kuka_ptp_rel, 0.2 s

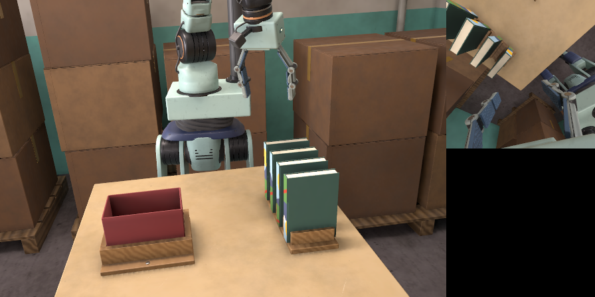R joints -23 17 -5 100 13 74 39, 405 188 266, -24 13 -96, -43 -90 -2, 101. Torso joints 438. Base. Camera 1363 83 516, -93 -1 -38, 1 100 -6

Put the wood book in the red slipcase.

PTP_REL {A1 6.93, A2 6.75, A3 -1.93, A4 -3.52, A5 8.79, A6 4.18, A7 -0.77}
GRIP(60.8)
